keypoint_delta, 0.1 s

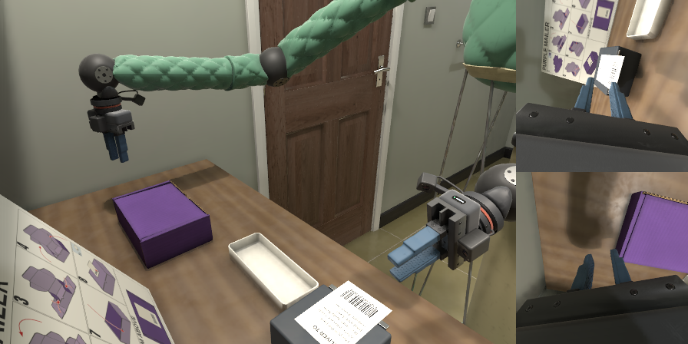R -382 295 786, -3 100 -1, 87 2 -50, 29. L 183 326 365, -88 33 -34, 27 94 21, 26. Base. Camera 451, -3 42 91, 100 6 0

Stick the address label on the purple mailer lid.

R500500500 L485527496501500499501500499 B500500500
